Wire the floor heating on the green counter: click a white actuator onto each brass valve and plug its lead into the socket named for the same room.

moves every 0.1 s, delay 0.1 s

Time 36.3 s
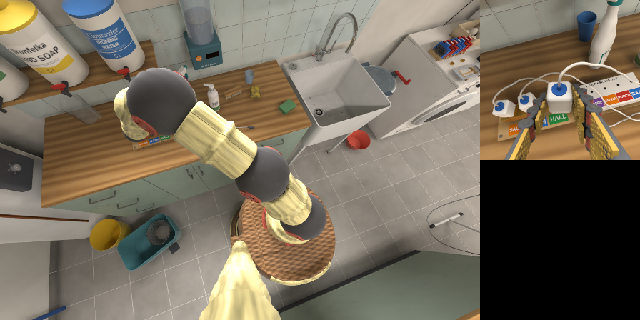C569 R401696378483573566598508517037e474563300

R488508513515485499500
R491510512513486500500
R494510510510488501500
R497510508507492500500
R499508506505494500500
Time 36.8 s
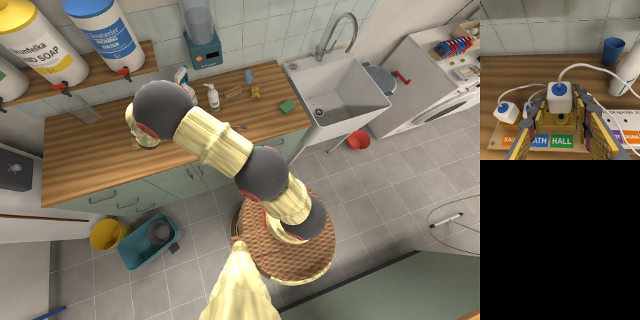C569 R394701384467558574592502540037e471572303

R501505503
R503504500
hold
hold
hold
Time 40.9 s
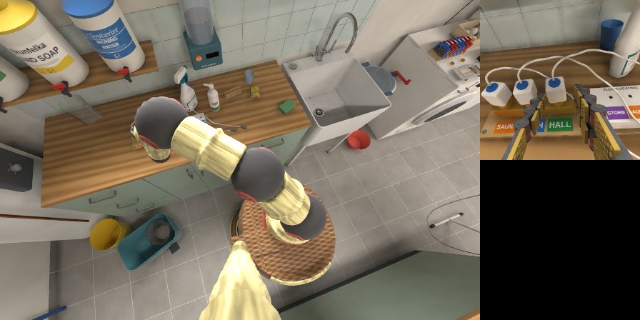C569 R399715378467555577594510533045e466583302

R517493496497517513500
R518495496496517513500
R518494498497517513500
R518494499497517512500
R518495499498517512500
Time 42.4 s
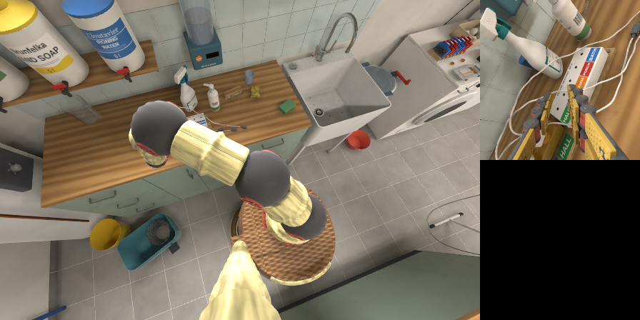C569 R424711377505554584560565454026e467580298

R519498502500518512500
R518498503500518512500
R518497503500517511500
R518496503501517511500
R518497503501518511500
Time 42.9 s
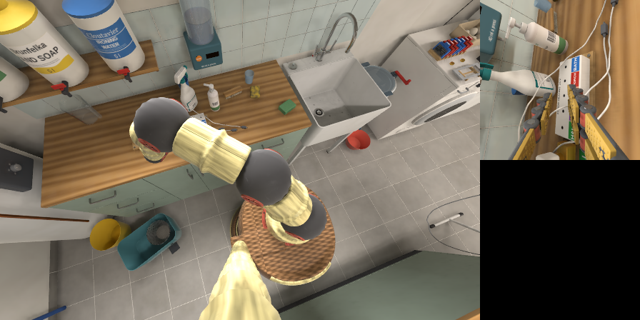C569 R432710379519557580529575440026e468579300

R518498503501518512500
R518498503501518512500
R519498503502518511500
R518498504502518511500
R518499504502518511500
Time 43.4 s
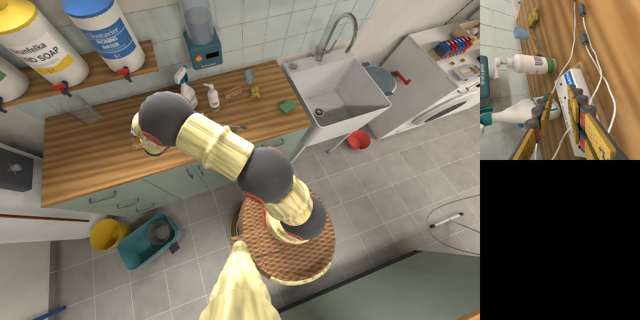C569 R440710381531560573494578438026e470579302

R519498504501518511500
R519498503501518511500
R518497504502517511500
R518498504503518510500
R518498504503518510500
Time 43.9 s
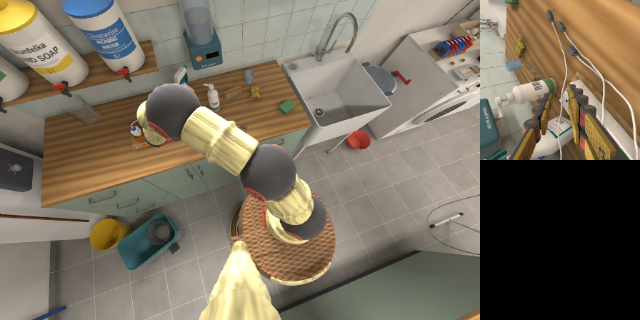C569 R449710383540565564461576447026e473578307

R518499504502518510500
R519499504502518511500
R519499504502518510500
R519499504503518510500
R519499504503518510500
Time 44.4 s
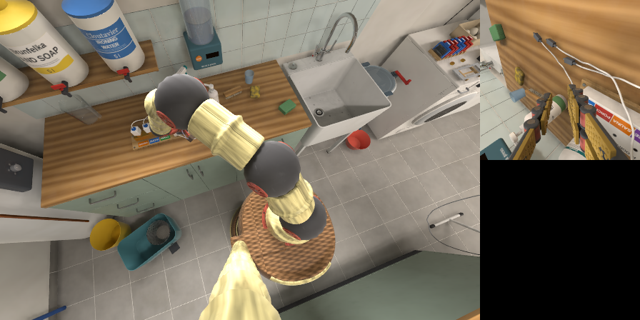C569 R457710386547571553434568467026e478576311

R519499505503519510500
R519499505503519510500
R519499505503519509500
R519499504503518509500
R519500504503518509500
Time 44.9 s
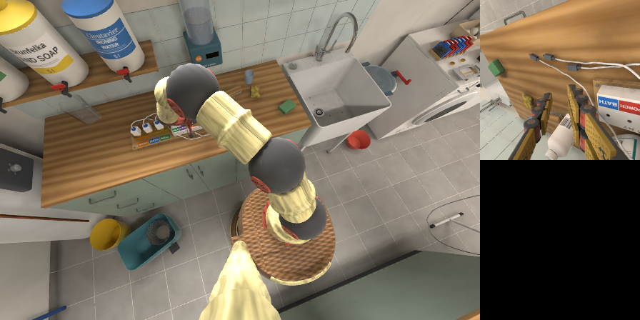C569 R466711388550577541418556495026e483575316

R519500504503518509500
R520501504503519509500
R519500505503519509500
R519501505503519509500
R519500505504519508500
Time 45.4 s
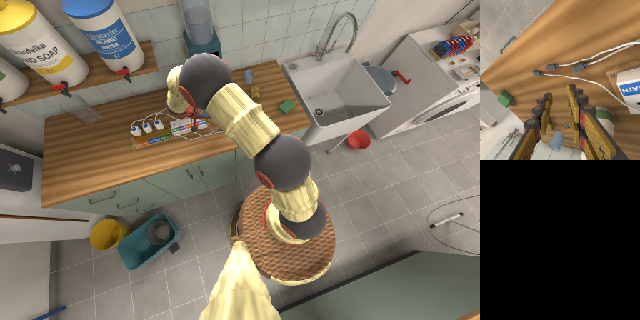C569 R475712391549582529413543525026e489573321

R520501504504519508500
R519501504503519508500
R519501504503519508500
R519502504503519508500
R519503504503519508500
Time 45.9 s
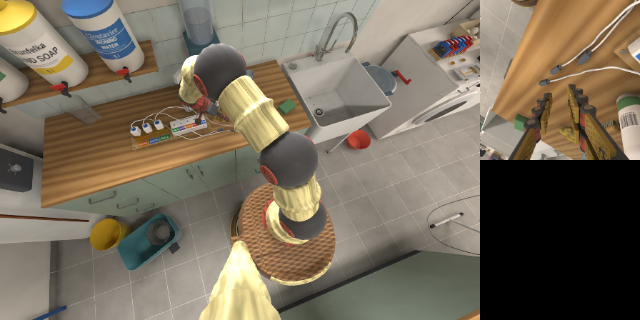C569 R484713393545588518422528555026e496572326

R519503505503519508500
R519503505504519507500
R519503504504520507500
R519504504503520507500
R518504504503520507500
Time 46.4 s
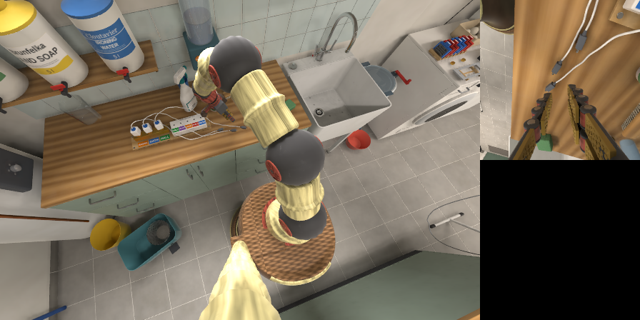C569 R492716396538592510442515580026e504571330

R518506504503519507500
R518507504503519507500
R518507503503519506500
R516508503503520506500
R515509503502520506500
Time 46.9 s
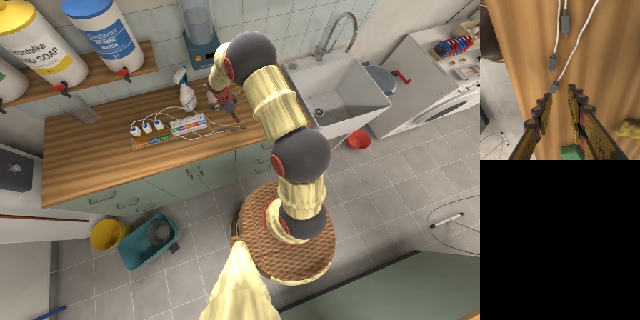C569 R500719398529596503471506596026e512572335

R513511503502520506500
R510509502502516505500
R506504500
hold
hold
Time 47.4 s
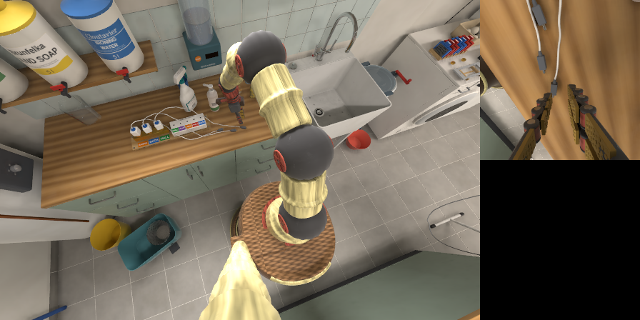C569 R505724400521598499499502600026e517574338

hold
R504504500501506502500
R507509501501512504500
R508509501501513504500
R506505501501509503500
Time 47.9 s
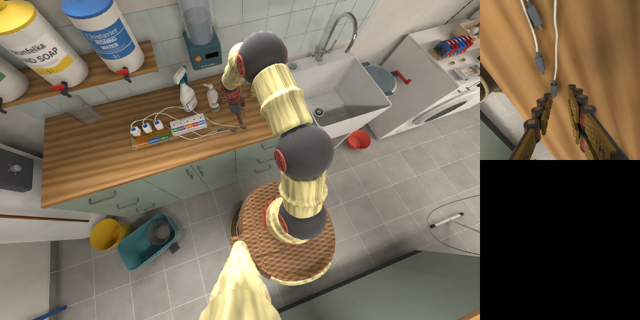C569 R506726400518598498507501600026e518575339

hold
hold
hold
hold
hold
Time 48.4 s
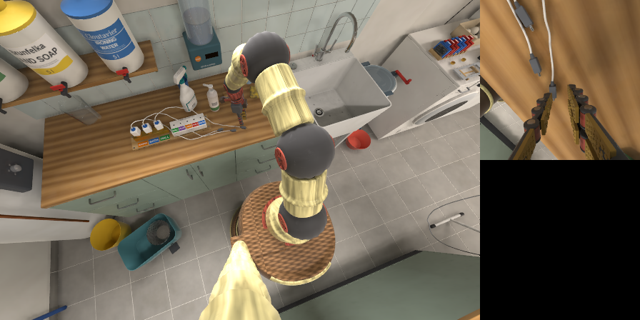C569 R507728400516599497515500599026e519576340

R501502496
R500506493
R500514490
R499519491
R500522493
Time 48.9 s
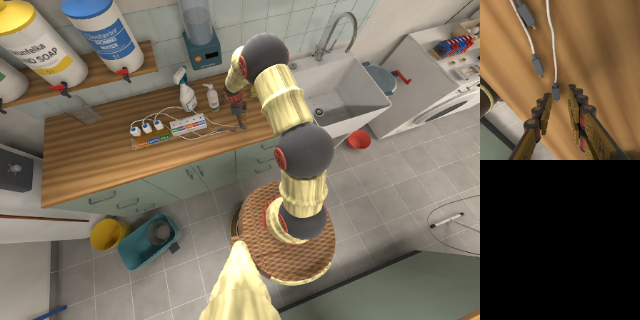C569 R507731398516599497514500599026e518577340

R500520497500500500474
R501514499
R501507499
hold
R501503497500500500500
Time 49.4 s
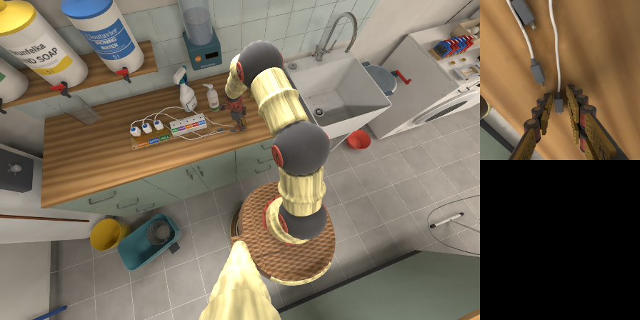C569 R507739397516599498514500599026e517583343

hold
hold
hold
hold
hold
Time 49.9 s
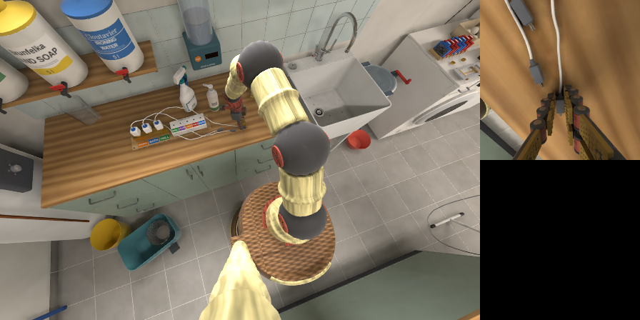C569 R506739397516599499515499599013e517583343

R501498496
R501493496499500501500
R500481498500501504500
R498466500502502508500
R495453499503503512500
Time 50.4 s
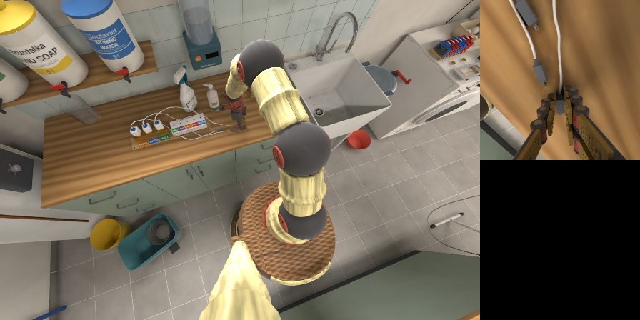C569 R507737396514599498515500599013e518581341

R491446497503504516500
R484444497503504518500
R476446497503504519500
R468452497504504520500
R462458496504503520500
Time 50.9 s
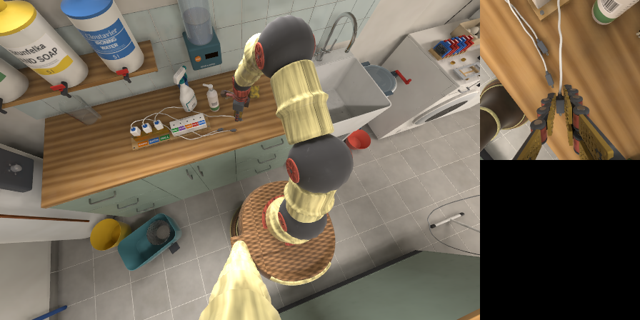C569 R499712396488599504521498598013e527561329

R457465495504503520500
R454471494504503521500e501494487
R452478494505503521500e498499491
R451483494505503521500
R450489494505504521500
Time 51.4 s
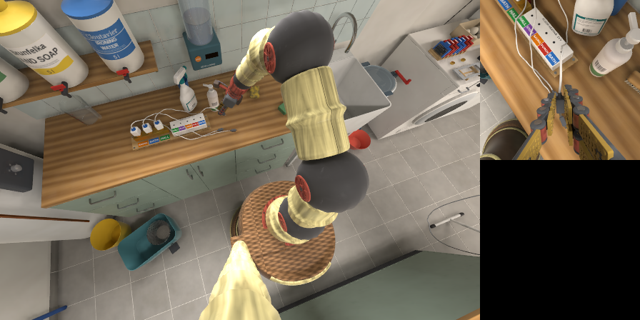C569 R478696394457589513528499596013e529554319

R449492494506504521500
R449497494506504520500
R449500495507504520500
R449505496507504520500
R450509496507504520500
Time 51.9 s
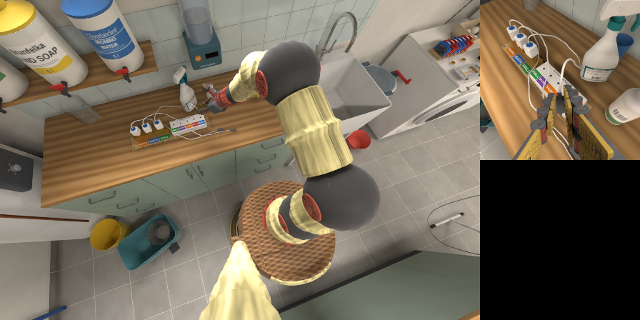C569 R452694392432569524534500594013e526564314

R451514496508505520500
R452518497508505520500
R455522498509505519500
R458525500509505518500
R464528500508506516500
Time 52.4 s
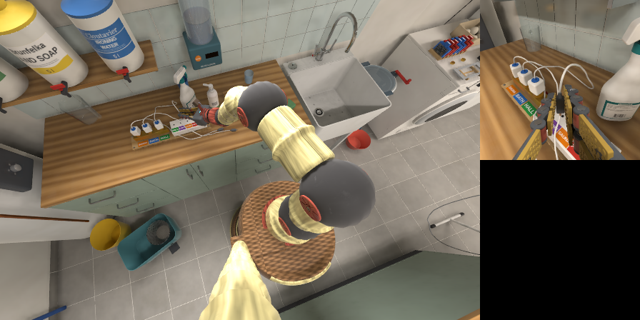C569 R428702391416541537541501591013e517587314

R469530501508505514500
R478526500506504511500
R487522499504503508500
R495513499503502505500
R499507499
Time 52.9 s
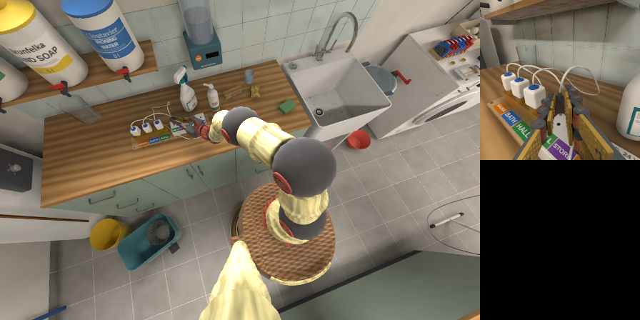C569 R414715392413518547548500588013e507611317

R500501499
hold
hold
hold
hold
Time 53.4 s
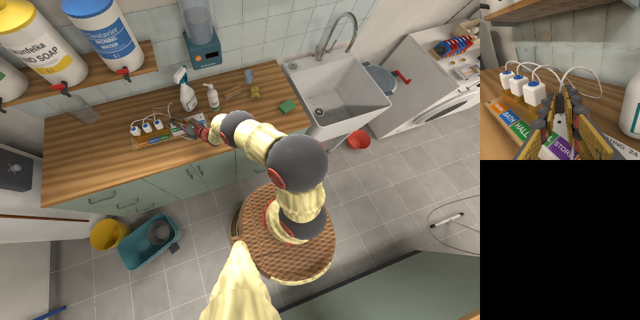C569 R413718392413516548548500588013e505615318

hold
hold
hold
hold
hold
R500501499
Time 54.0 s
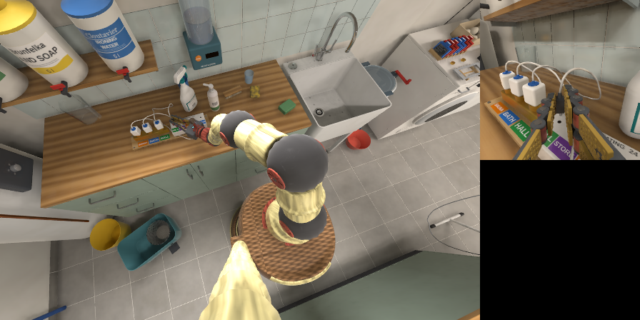C569 R413718392413516548548500588013e505615318

R499504498
R498508498
R498510499
R500512499
R501511499
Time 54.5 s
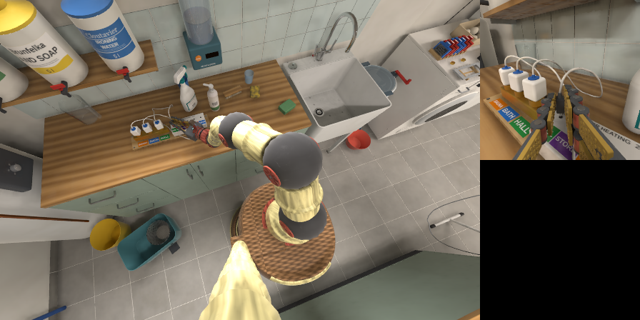C569 R412722392413516548548500588013e504618318

R501511499
R502514498
R501515498
R501514498
hold
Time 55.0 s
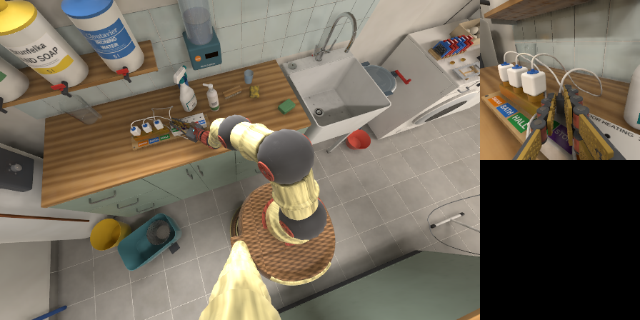C569 R411725393413513548548499588013e501624321

hold
R501510498
R501505498
R502501498
R502497498
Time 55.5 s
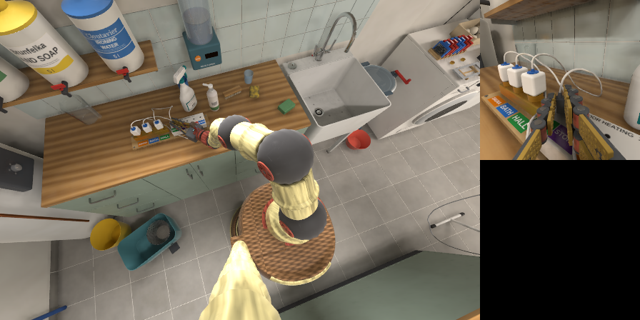C569 R411725393413514548548499588013e501624321

R502496498
hold
hold
hold
R502497498500500500510
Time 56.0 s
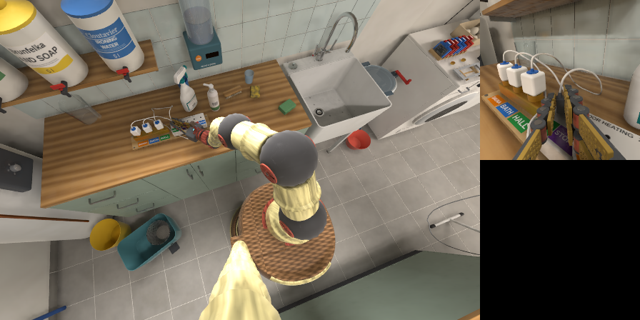C569 R412725392414516548548500588013e503621319

R502497498500500500507
hold
hold
hold
hold
R502498499
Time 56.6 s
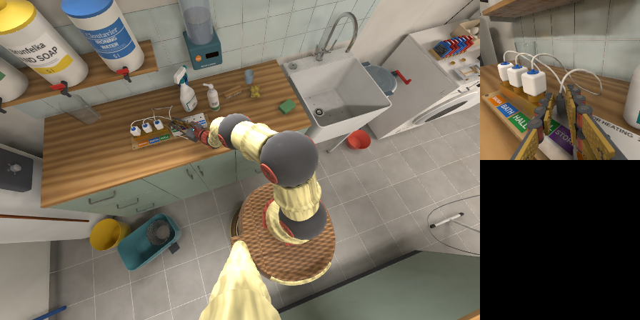C569 R412724392414516548548500588020e503621319

R504497498
R508495495
R516490492499499497500
R523485490498497494506
R530481489496495490500
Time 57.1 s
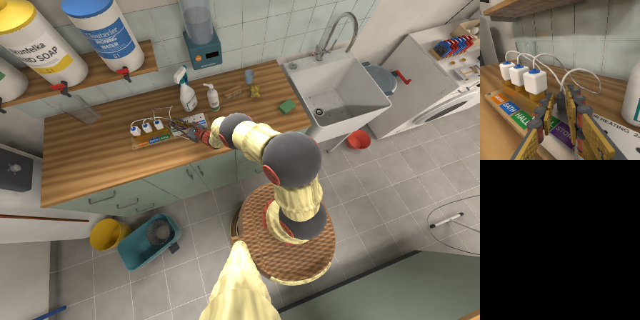C569 R415723390414517547548500588020e505618318

R534480488494493487500
R536479491493492484500
R537481493493492482500
R538483495494492481500
R539485496494492480500
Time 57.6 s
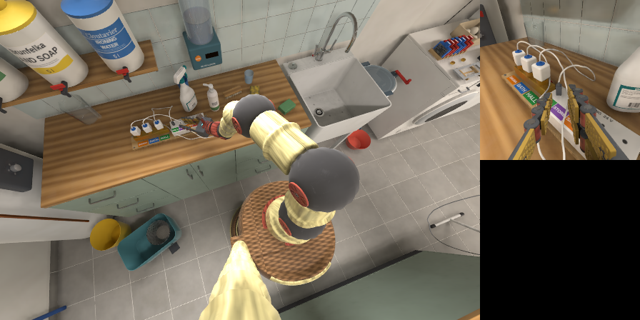C569 R430715386416541535538498593026e515595317

R540487498494492480500
R540488499495492480500
R541491500495492480500
R541493501496493479500
R541495503496493479500
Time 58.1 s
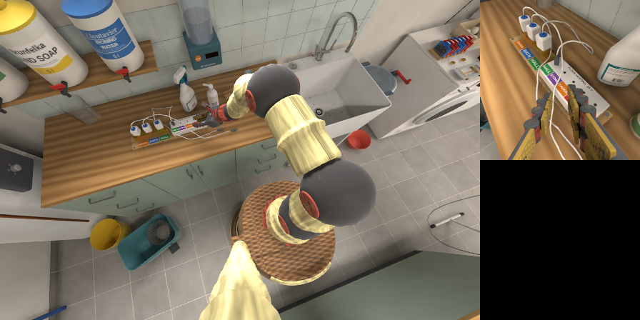C569 R449709384430569520524496597026e523574317

R539496503497493479500
R539499504497494479500
R539502504497494479500
R539504504497494479500
R538507505498494479500
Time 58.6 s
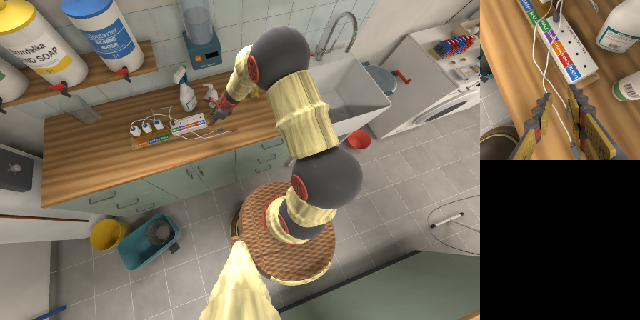C569 R468709386456589509512495599026e523561323

R536511505498494479500
R534515506498494479500
R531519506499493478500
R528523505499493479500
R521526504499494480500
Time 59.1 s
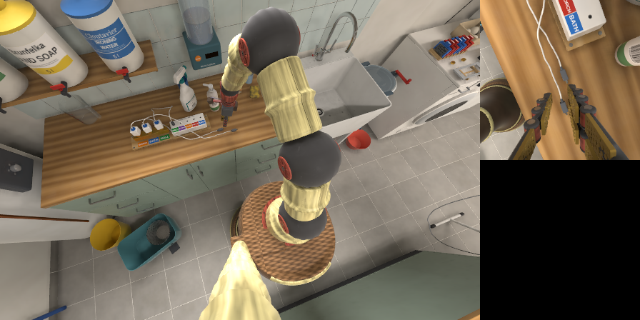C569 R485715389489599503499497600026e518560331

R515526504499495483500
R509521503500495487500
R506514501500497491500
R503506500501498495500
hold
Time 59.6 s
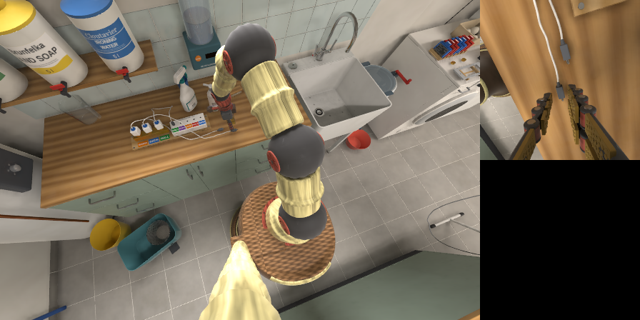C569 R493727390514599501490500600026e510570336

R501498499
hold
hold
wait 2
R500499499
hold
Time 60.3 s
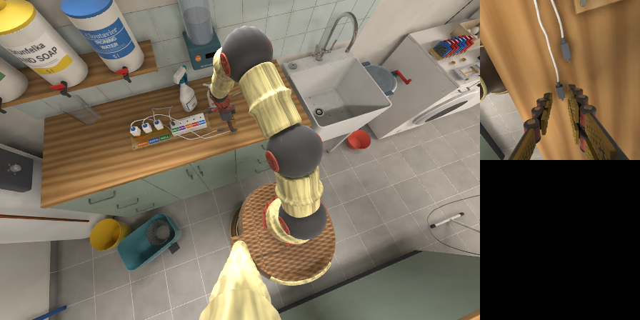C569 R493728391516599502489500599026e509571337

hold
hold
R502501499500498500500
R502506499500495500500
R502514498500491500500
R502519499500488500500
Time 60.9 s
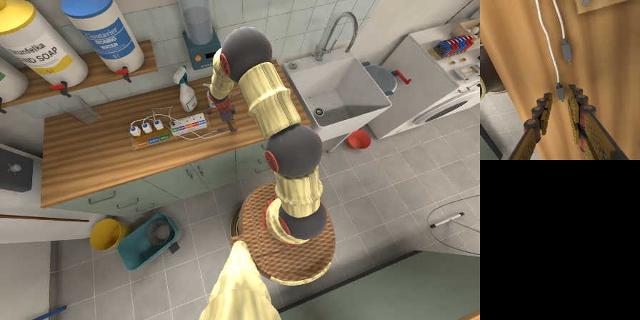C569 R492729391516599502487500599026e509572337

R502521498500489500500
R502518499500492501474
R502512498
R502506499
hold
